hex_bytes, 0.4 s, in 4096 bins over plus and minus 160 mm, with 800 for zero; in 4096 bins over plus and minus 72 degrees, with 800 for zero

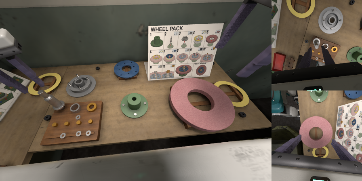R 290 178 256, 0 100 0, 6 0 100, 128. L -368 270 216, 0 100 0, 83 0 56, 40. Base. Head -5 54. Camera 480, 0 81 59, 100 0 0

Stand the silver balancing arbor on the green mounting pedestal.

80080080080080080000080A8059538147FE7F2B06800800800800800
